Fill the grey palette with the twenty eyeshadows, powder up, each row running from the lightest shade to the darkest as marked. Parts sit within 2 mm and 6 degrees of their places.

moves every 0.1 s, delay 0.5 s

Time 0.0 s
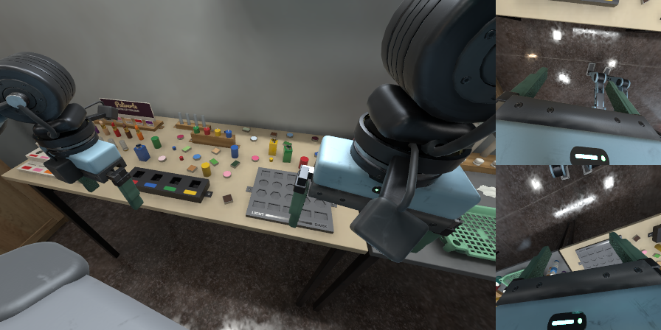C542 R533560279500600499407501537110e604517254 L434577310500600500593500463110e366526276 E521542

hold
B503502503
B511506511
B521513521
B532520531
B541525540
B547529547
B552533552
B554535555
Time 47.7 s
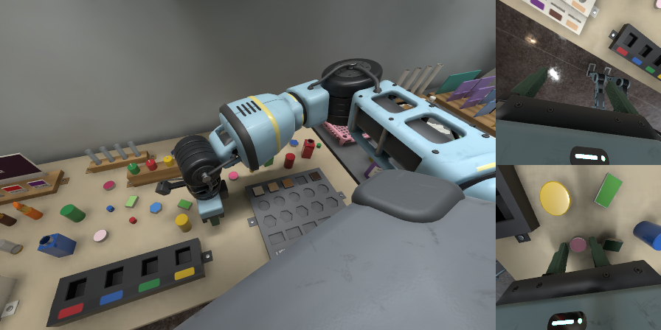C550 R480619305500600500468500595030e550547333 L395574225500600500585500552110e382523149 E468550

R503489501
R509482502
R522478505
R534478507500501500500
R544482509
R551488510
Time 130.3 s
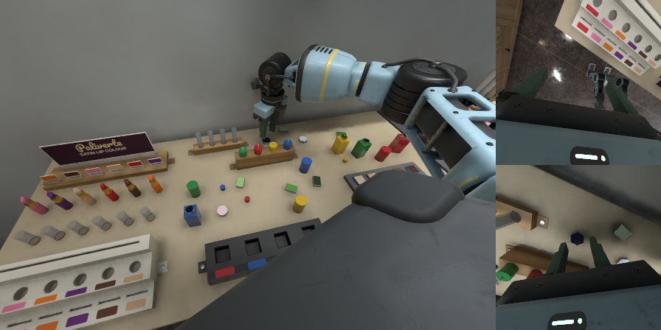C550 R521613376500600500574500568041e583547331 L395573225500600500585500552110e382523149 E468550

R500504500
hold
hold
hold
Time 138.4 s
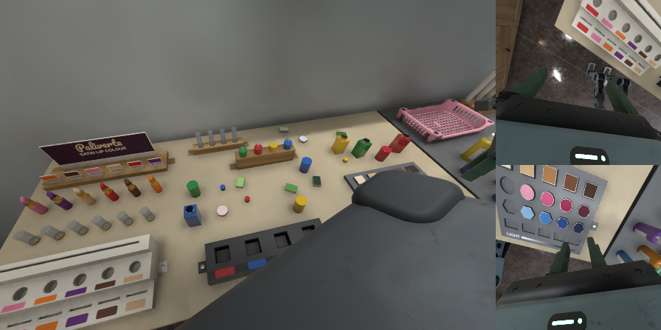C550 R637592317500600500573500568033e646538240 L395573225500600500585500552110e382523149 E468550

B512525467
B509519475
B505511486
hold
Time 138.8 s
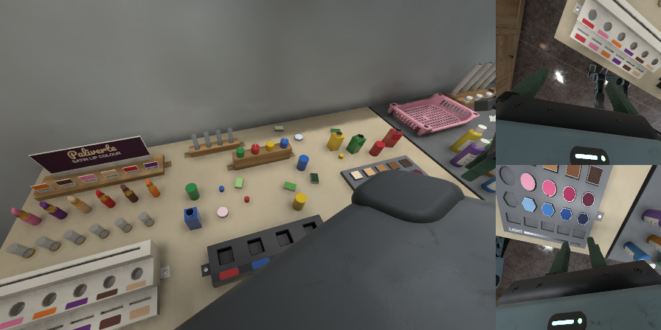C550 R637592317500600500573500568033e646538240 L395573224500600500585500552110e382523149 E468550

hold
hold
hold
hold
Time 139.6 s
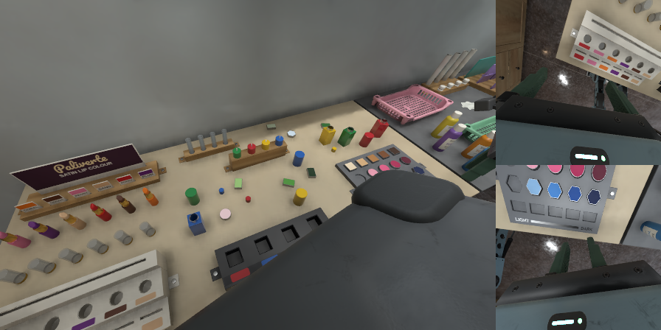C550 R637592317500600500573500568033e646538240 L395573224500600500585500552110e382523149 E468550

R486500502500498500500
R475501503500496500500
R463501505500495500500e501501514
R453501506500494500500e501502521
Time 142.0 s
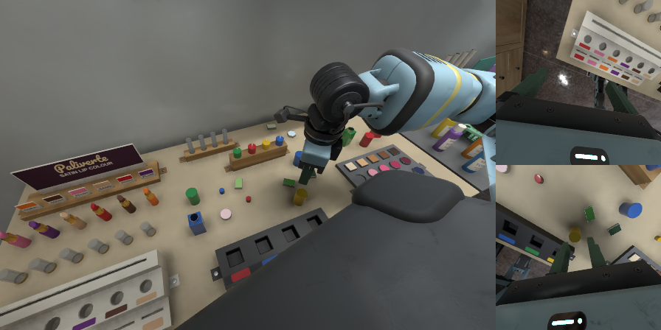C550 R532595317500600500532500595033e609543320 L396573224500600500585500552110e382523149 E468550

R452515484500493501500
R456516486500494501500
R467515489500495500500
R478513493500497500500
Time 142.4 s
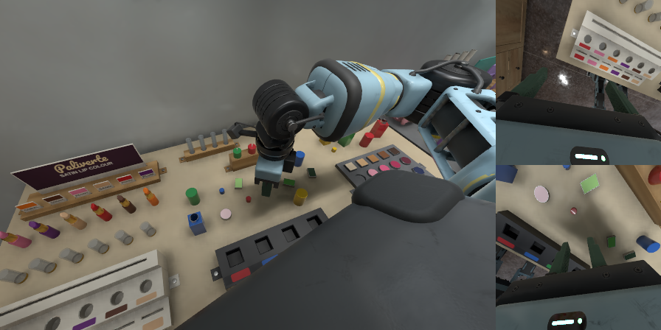C550 R509600311501600500522500598033e583547331 L395573224500600500585500552110e382523149 E468550

R489508497
R497504499500499501500
R500502500
R500501500
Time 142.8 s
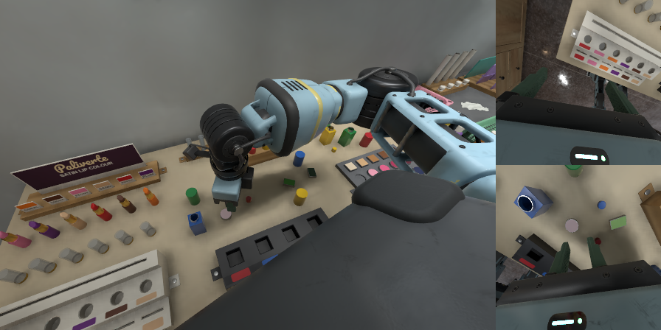C550 R491606305501600500513500599033e563551333 L395573224500600500585500552110e382523149 E468550

hold
hold
R500503500500500500509
R500508501
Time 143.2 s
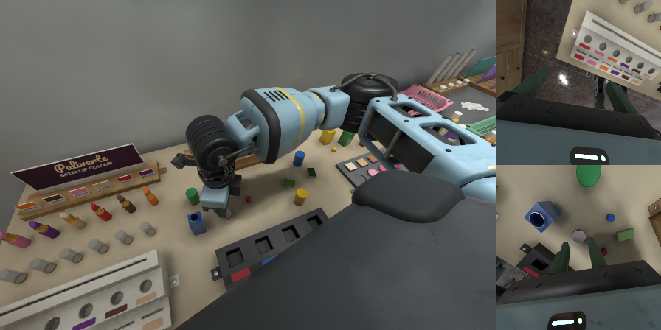C550 R488609305500600500511500599033e560553333 L395573224500600500585500552110e382523149 E468550

R500512501
R500514501
R500514500
R500513500
R500510500
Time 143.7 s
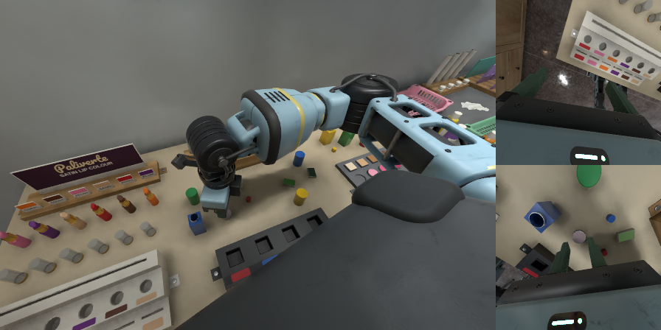C550 R488610305500600500511500599041e560553333 L395573225500600500585500552110e382523149 E468550

R500507500
R500503500
hold
hold
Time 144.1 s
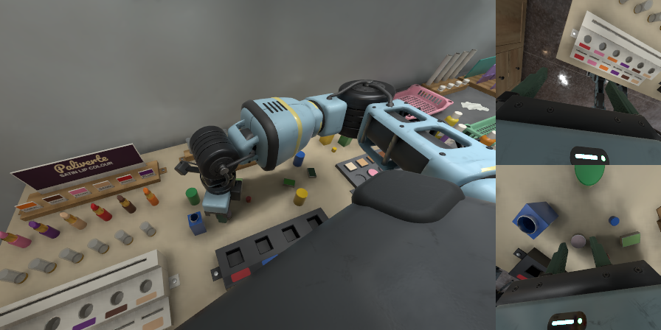C550 R488616305500600500511500599042e560557332 L395573225500600500585500552110e382523149 E468550

R500500500500500500485
hold
hold
hold
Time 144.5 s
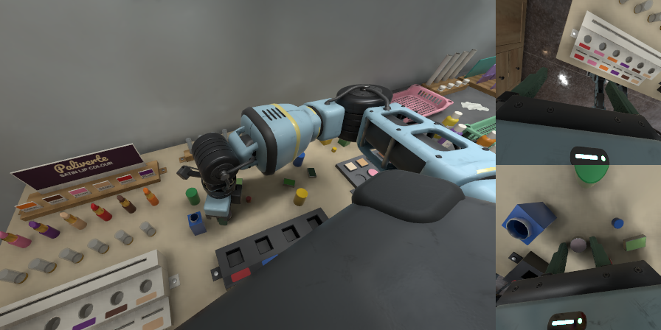C550 R488618305500600500511500599042e560558332 L395573225500600500585500552110e382523149 E468550

hold
hold
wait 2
R500499500
R500498500
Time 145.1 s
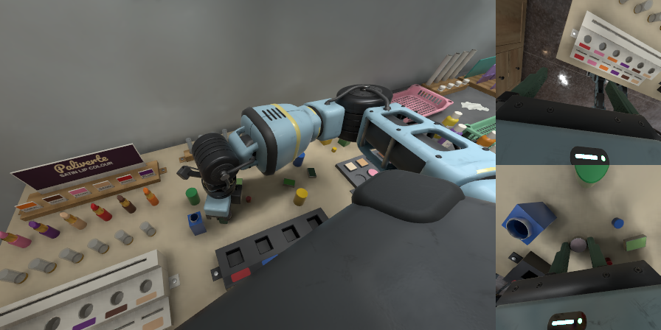C550 R488618305500600500511500599029e560558332 L395573225500600500585500552110e382523149 E468550

R501493501
R504485501500501500500e504489502
R512478503
R523473506500501500500
R534473509500502500500
R541476511500503500500
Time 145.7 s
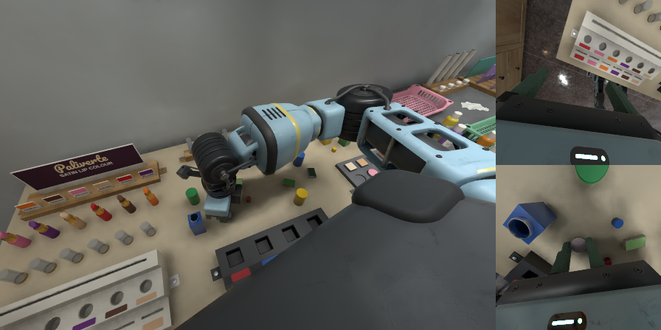C550 R488617305500600500511500599029e560557332 L395573224500600500585500552110e382523149 E468550

R545480512500503499500
R547481513500503499500
R547481514500503500500
R547483513e554487480
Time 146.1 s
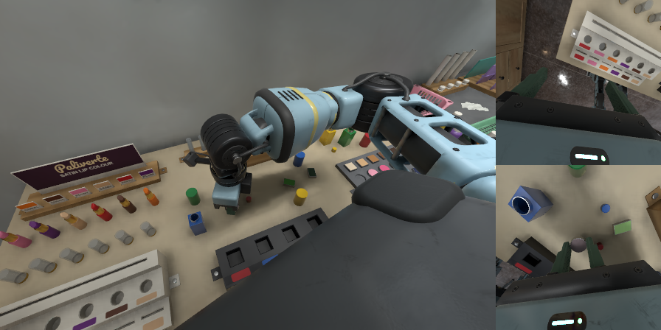C550 R497606307499600500513500599029e570550333 L395573225500600500585500552110e382523149 E468550

R548486513500502500500e553488475
R549490514500503499500e551492471
R549495514500503499500
R549501514500503500500
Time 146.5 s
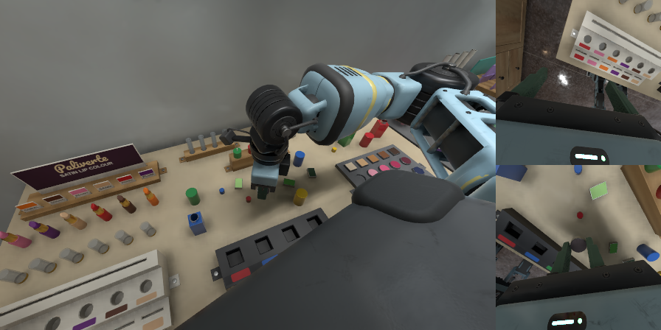C550 R517598313500600500518500598029e593546328 L395573225500600500585500552110e382523149 E468550

R549506514500503500500
R549510514500503499500
R548513514500503499500
R547516514500503500500
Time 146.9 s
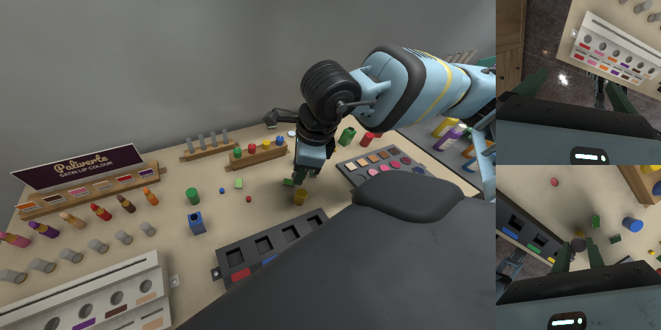C550 R538593318500600500521500598029e615542315 L396573224500600500585500552110e382523149 E468550

R547517514500503500500
R547517514
R544517513501502500500e514498470
R539516511501503500500
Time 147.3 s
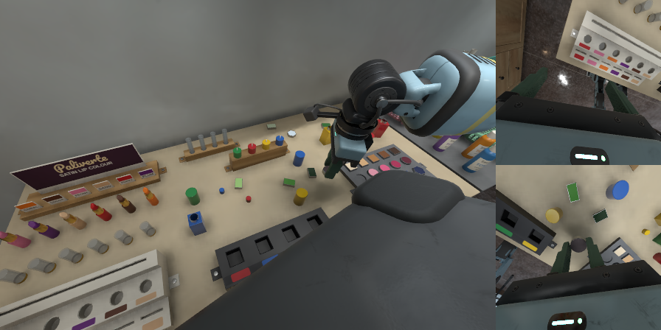C550 R559596324500600500526500597029e632541297 L395573224500600500585500552110e382523149 E468550

R530513509
R519511506500501499500
R509509503
R503506501
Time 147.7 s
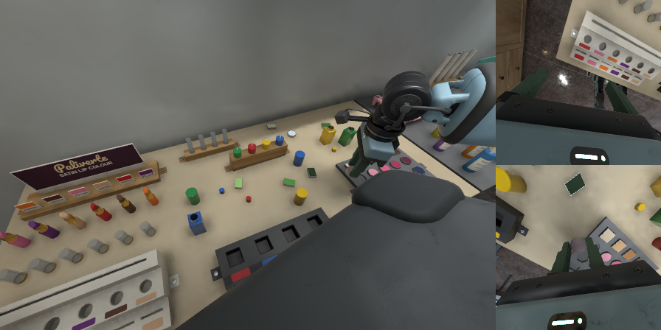C550 R579604329499600500529500596029e640538283 L396573224500600500585500552110e382523149 E468550

R500504500
hold
hold
hold
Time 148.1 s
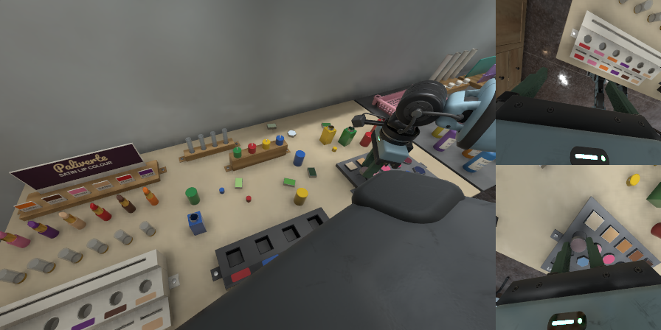C550 R589609332500600500531500595029e642537278 L396572224500600500585500552110e382523149 E468550

R499506500
R499511500
R499513500
R499512501
R500509500
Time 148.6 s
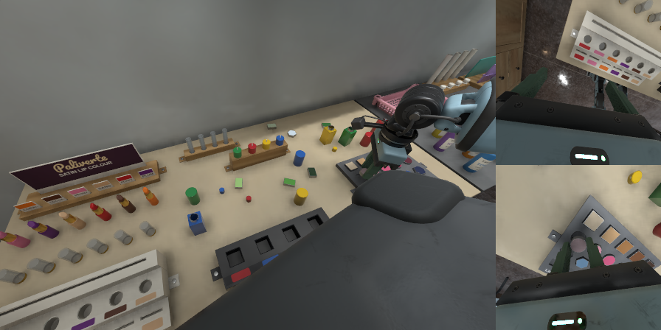C550 R589610332500600500531500595029e642537278 L396572224500600500585500552110e382523149 E468550

R500506500
R499504500500500500497
hold
hold
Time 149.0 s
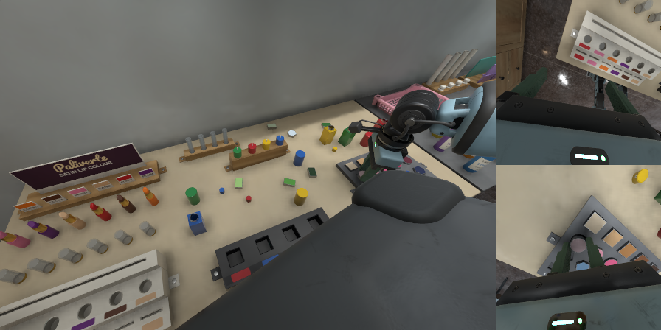C550 R588614332500600500531500595029e641538280 L396572224500600500585500552110e382523149 E468550

hold
hold
hold
hold
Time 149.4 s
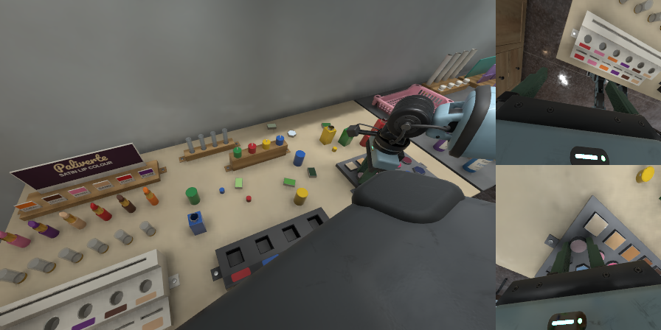C550 R589616332500600500531500595029e641538281 L396572224500600500585500552110e382523149 E468550

R500501500
R501501500
hold
R502501500
R502502500
R501503500
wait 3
R500500500
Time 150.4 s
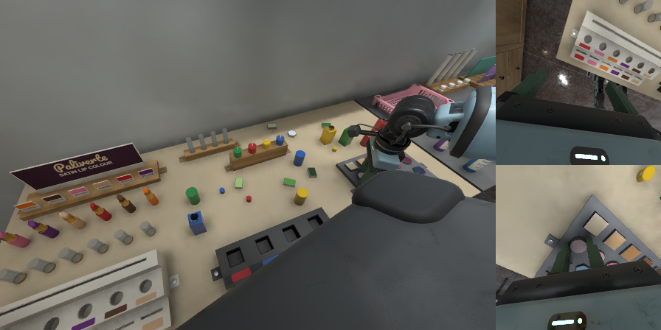C550 R589616332500600500531500595029e641537280 L396572224500600500585500552110e382523149 E468550

hold
hold
hold
R500500500500500500505
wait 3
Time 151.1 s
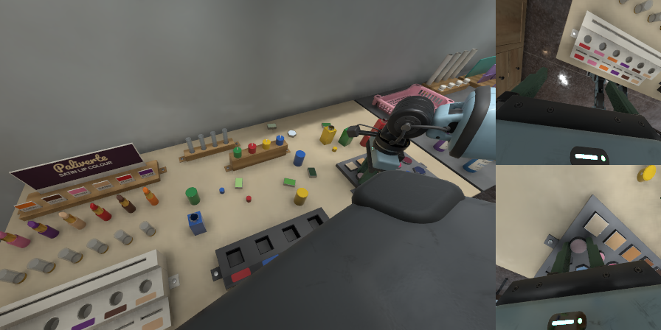C550 R589616332500600500531500595029e641537280 L396572224500600500585500552110e382523149 E468550

R501500500
R501499500
R500495501
R497487503
R492480509
R484475518
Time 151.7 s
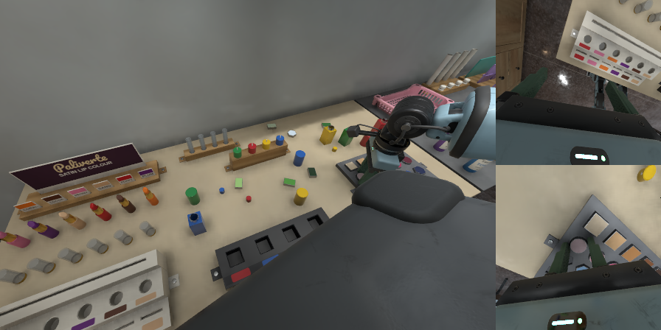C550 R589616332500600500531500595034e641537280 L396572224500600500585500552110e382523149 E468550

R477474527500501500500
R471477534
R468479538
R467480540
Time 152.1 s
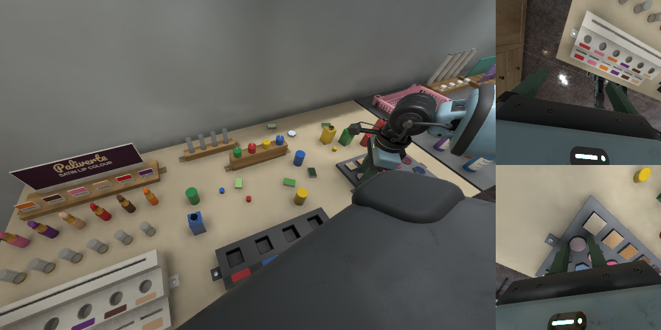C550 R588612333500600500531500595034e641537281 L396572224500600500585500552110e382523149 E468550

R466483540500501500500
R466489540
R466498540e463504536
R466508540e461503533
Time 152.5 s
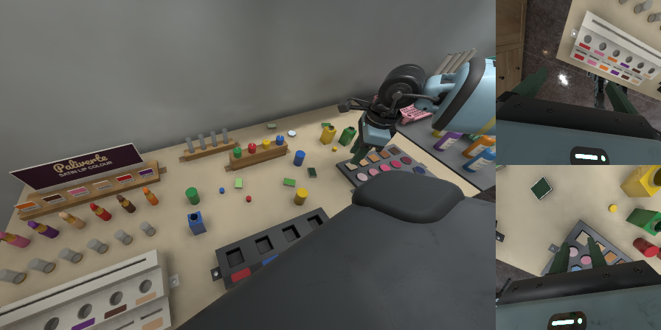C550 R578602346500600500532500595034e633540296 L396572224500600500585500552110e382523149 E468550

R467515539
R469521537500501500500
R474523532
R481522523
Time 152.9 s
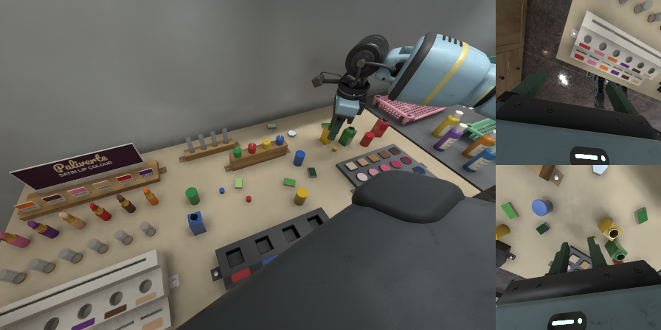C550 R563596363500600500533501594034e618543313 L396572224500600500585500552110e382522149 E468550

R489517514
R496510507
hold
R500501501
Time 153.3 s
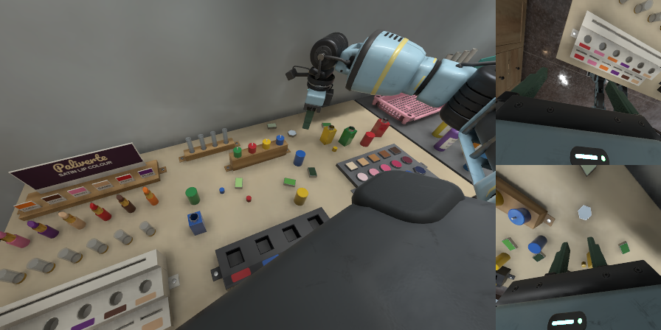C550 R549603379500600499534501594034e600546325 L396572224500600500585500552110e382522149 E468550

hold
hold
R500504499500501500506
R500508499500502500500
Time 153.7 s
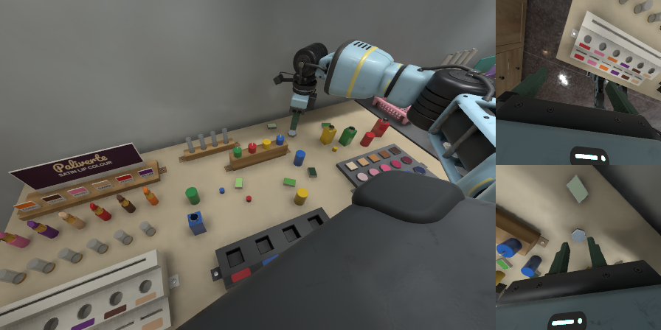C550 R545608385500600499534501594034e595548327 L396572224500600500585500552110e382522149 E468550

R500512500500502500500
R500514500
R500515500
R500513500
R500510500
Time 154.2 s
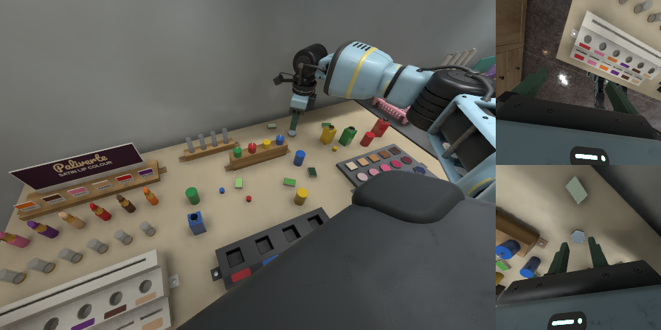C550 R545610385500600500535500594040e596549327 L396572224500600500585500552110e382523149 E468550

R500506500
R500503500
hold
hold
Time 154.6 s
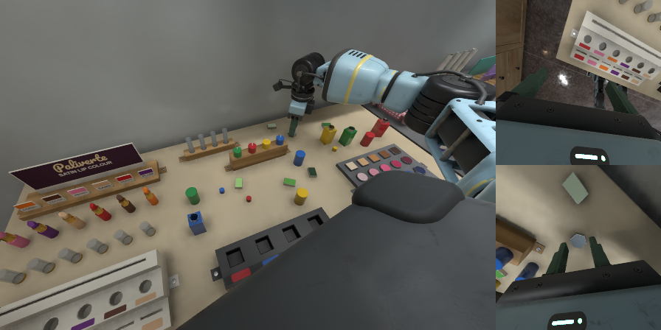C550 R545615385500600500536500593040e595551327 L396572224500600500585500552110e382523149 E468550

hold
R500500500500501500485
hold
hold
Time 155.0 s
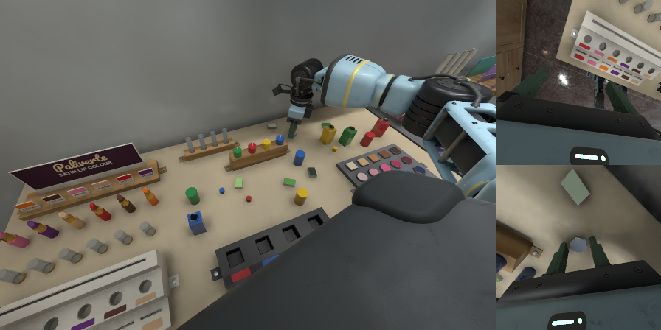C550 R545618385500600500536500593040e595552327 L396572224500600500585500552110e382523149 E468550

hold
R500499500
R500498500
R501493498
R503486496
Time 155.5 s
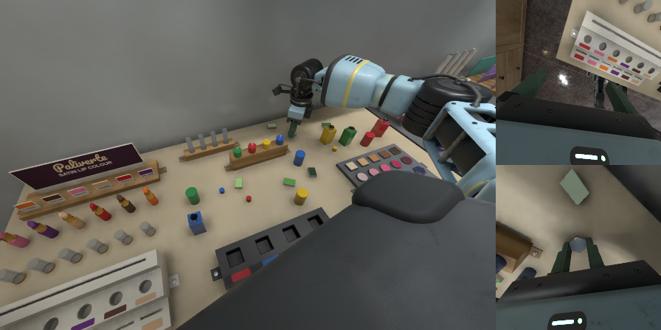C550 R545618385500600500537500593028e595552327 L396572224500600500585500552110e382523149 E468550

R509480489500501500500
R517479478500503500500
R525481469500504500500
R529485463500505500500
R532489459500506500500
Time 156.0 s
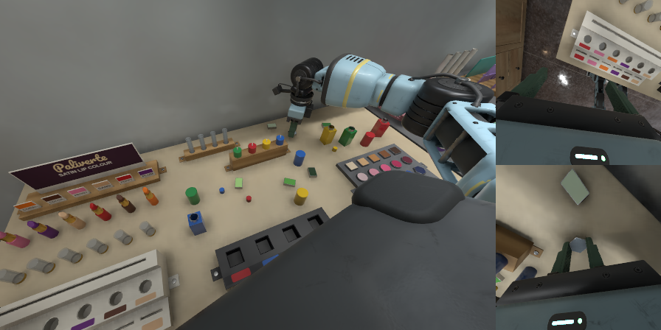C550 R546616384500600500537500593028e596551326 L396572224500600500585500552110e382522149 E468550

R533492457499506500500
R533495456499506500500
R533497456499506500500
R533499457499505500500
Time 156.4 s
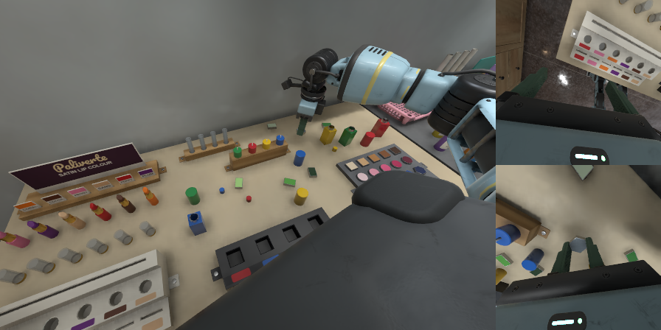C550 R553607374500600500541500591028e611547318 L396572224500600500585500552110e382523149 E468550

R534501457499505500500
R534503457499506500500e528488454
R533505457500506500500e524490452
R530506460500506500500
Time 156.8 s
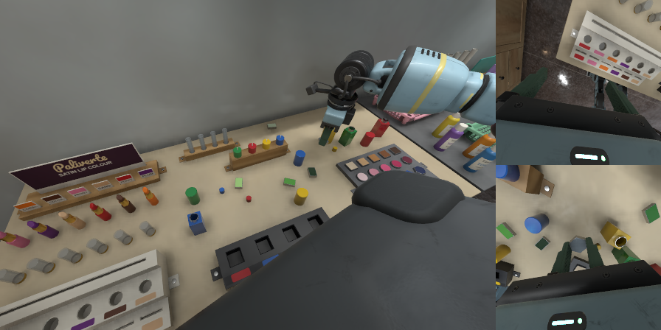C550 R567604355500600501549499587028e628543303 L396572224500600500585500552110e382523149 E468550

R528508464499505500500
R522509472499504500500
R513508483
R506507492
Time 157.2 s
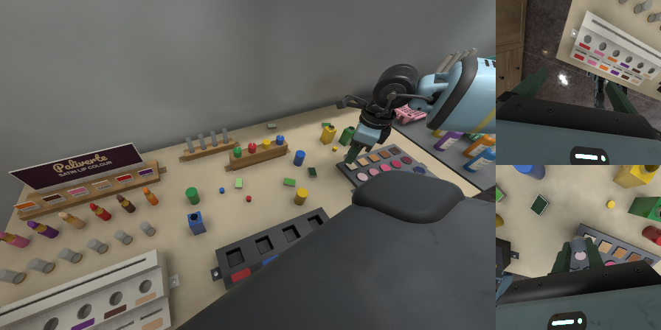C550 R582604337500600500556500583028e640537283 L396572224500600500585500552110e382522149 E468550

R503506497
R501504500
R500502500
hold
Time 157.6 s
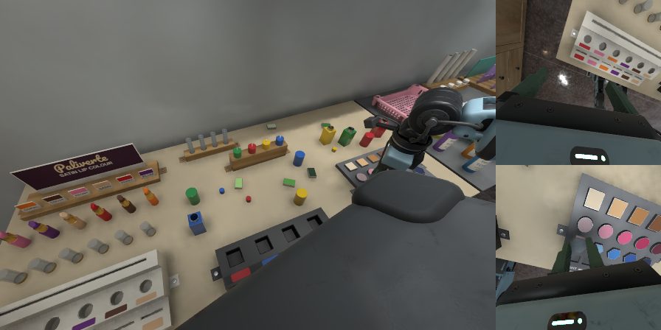C550 R592608323500600500562500579028e644534269 L395573224500600500585500552110e382523149 E468550

hold
hold
R500505500500501500500
R501511500
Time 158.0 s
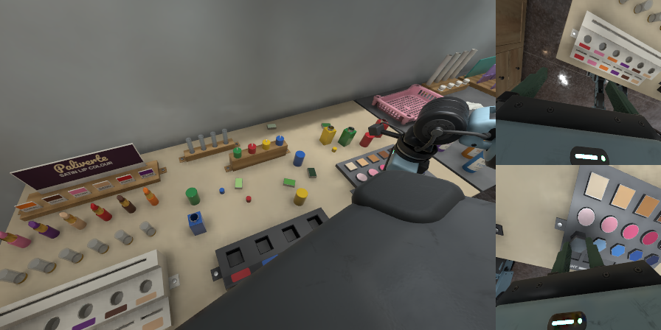C550 R593610321500600500561500579028e644533268 L395573224500600500585500552110e382523149 E468550

R501513500e499504503
R500511500
R499508500
R500505500
hold
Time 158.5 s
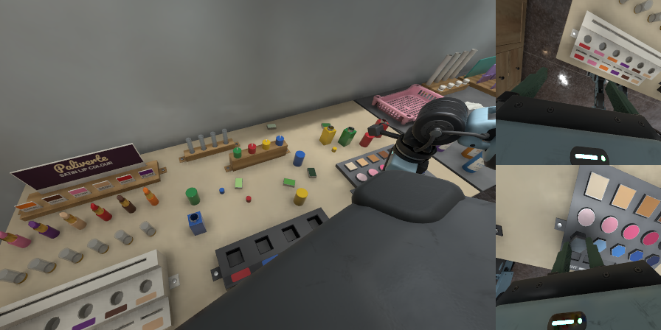C550 R593612321500600500562500578028e644533269 L395573224500600500585500552110e382523149 E468550

hold
R500500500
hold
hold
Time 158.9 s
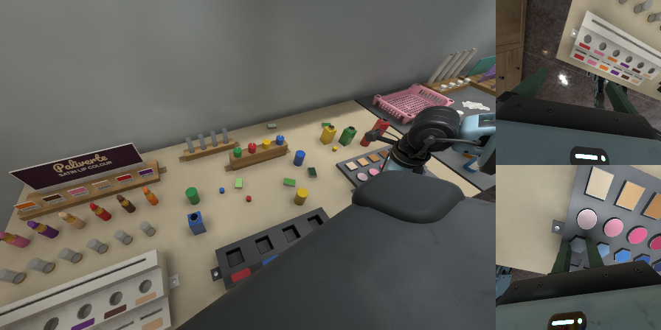C550 R593616321500600500562500578028e644534270 L396572224500600500585500552110e382523149 E468550

hold
R500500500500500500505
hold
hold
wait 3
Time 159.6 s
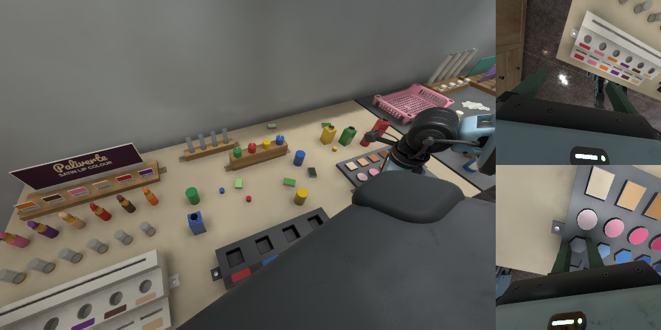C550 R593616321500600500562500578028e644534270 L396572224500600500585500552110e382523149 E468550

R499496501
R498488503500499500500
R493481508500497500500
R485477516500494500500
R478478525500491500500
R472481532500489500500
R468484535500487500500
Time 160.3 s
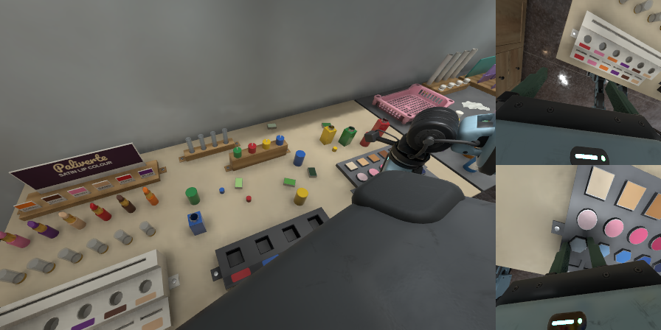C550 R593614321500600500562500578033e644534269 L396572224500600500585500552110e382523149 E468550

R467486536500487500500
R467487537500487500500
R466487538500487500500
R466488538501487500500
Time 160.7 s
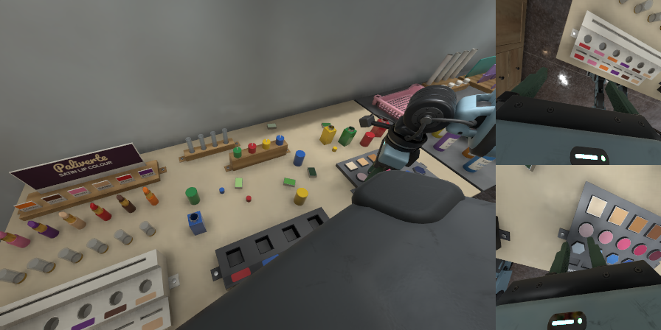C550 R586605330500600500554500584033e641536281 L396572224500600500585500552110e382523149 E468550

R466490538501487500500
R466491538501487500500e464504536
R466492538500487500500
R466493538501487500500
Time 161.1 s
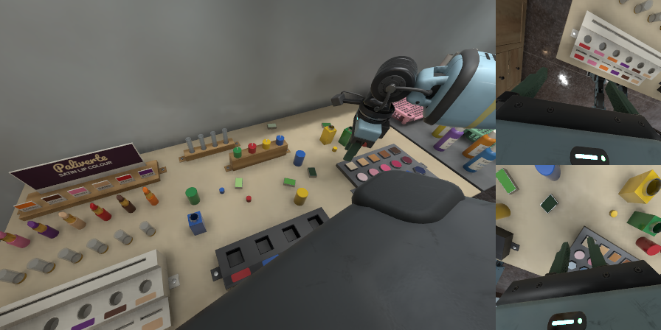C550 R572599346500600499536501593033e630541300 L396572224500600500585500552110e382522149 E468550

R466496538501487500500
R466496538501487500500
R466497539501488500500
R466499538501490500500
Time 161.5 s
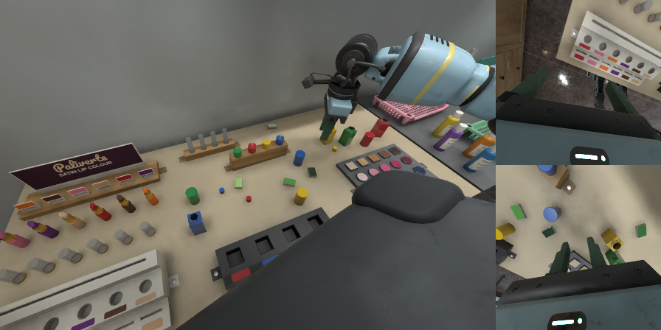C550 R557595362500600500517500599033e615544316 L396572224500600500585500552110e382522149 E468550

R468501536501493500500
R472503532501496500500
R480506523
R488508514
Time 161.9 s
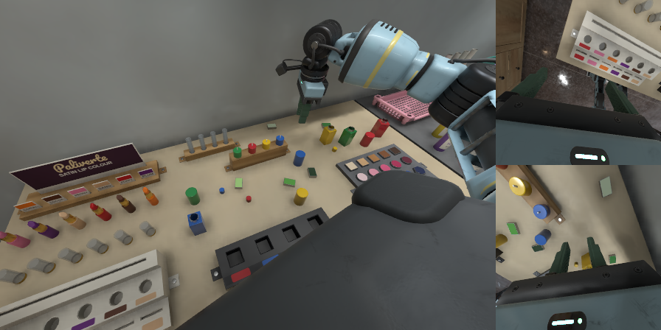C550 R542593379500600499498501600033e595545327 L396572224500600500585500552110e382523149 E468550

R496506507
R499503504501500500500
hold
hold
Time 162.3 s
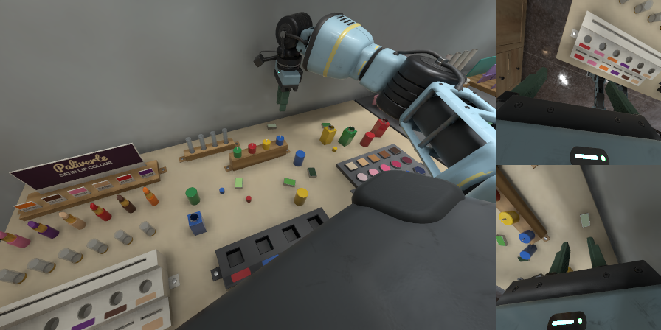C550 R529594393500600499488501599033e575545333 L396572224500600500585500552110e382522149 E468550

hold
R500512503498500499497
R500522503
R500536503
